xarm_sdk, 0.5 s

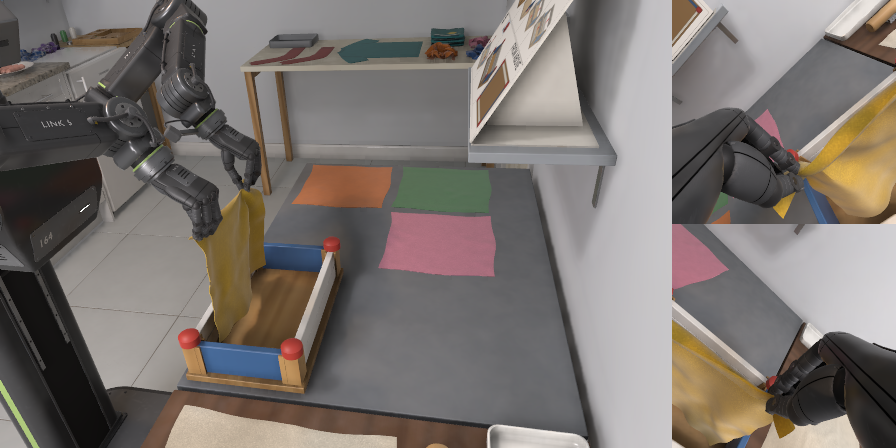R 467 -82 275, -1 0 -100, 100 1 -1, 0, tips 13 33 105, 18 44 106, 4 42 104, -11 38 102, -23 40 92. L 465 99 259, 0 0 -100, -100 -1 0, 0, tips 14 -31 104, 19 -42 106, 2 -37 105, -11 -38 103, -24 -40 92. Base. Camera 859 -742 713, -22 83 -52, 97 21 -7
right.set_servo_cartesian([466.7, -82.2, 275.3, -179.6, -0.1, 90.6])
right.set_gripper_position(0)
right.move_thumb(13.1, 33.0, 105.0)
right.move_index(17.5, 44.1, 106.1)
right.move_middle(4.4, 41.7, 104.5)
right.move_ring(-10.6, 37.8, 102.2)
right.move_little(-23.2, 39.8, 91.9)
left.set_servo_cartesian([465.0, 99.2, 258.6, 179.9, 0.0, -89.2])
left.set_gripper_position(0)
left.move_thumb(13.9, -30.7, 104.4)
left.move_index(18.8, -42.3, 105.6)
left.move_middle(2.4, -37.4, 104.8)
left.move_ring(-10.7, -38.4, 102.5)
left.move_little(-23.6, -39.6, 91.8)
base.move(0.0, 0.0, 0.0)

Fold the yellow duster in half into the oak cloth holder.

right.set_servo_cartesian([466.7, -82.4, 272.3, -179.7, -0.1, 90.6])
right.move_thumb(17.2, 64.5, 88.4)
right.move_index(16.2, 25.3, 97.2)
right.move_middle(4.3, 35.7, 101.2)
right.move_ring(-10.6, 37.7, 102.2)
right.move_little(-22.7, 39.7, 91.8)
left.set_servo_cartesian([465.7, 98.9, 254.3, 179.9, 0.1, -89.2])
left.move_thumb(16.9, -60.0, 90.0)
left.move_index(15.0, -23.2, 96.1)
left.move_middle(4.7, -30.3, 100.6)
left.move_ring(-10.6, -39.0, 102.5)
left.move_little(-23.5, -39.5, 91.8)
base.move(-0.1, 0.0, 0.0)
